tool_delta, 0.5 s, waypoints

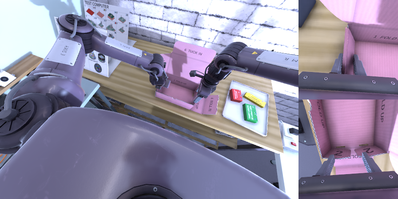R 286 517 295, -1 100 0, 41 0 91, 70. L 88 559 414, 22 85 47, 91 -1 -41, 24. Base. Head 24 62. Camera 600, 0 89 46, 100 0 0

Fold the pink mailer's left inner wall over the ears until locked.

R499499511499500500502 L491495515501499501489 B500500500
